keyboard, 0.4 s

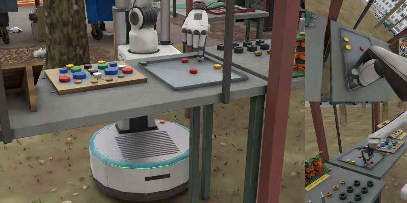R 201 455 1771, 0 100 0, -24 0 -97, 12, tips 21 42 177, 22 88 178, 9 62 101, -14 57 90, -30 56 81. Camera 483, -1 35 94, 100 1 0

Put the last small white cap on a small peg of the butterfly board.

> a30 r39 s14 e6 x12 thumb 0 1 0 middle 0 1 -6 ring 0 1 -6 little 0 2 -5
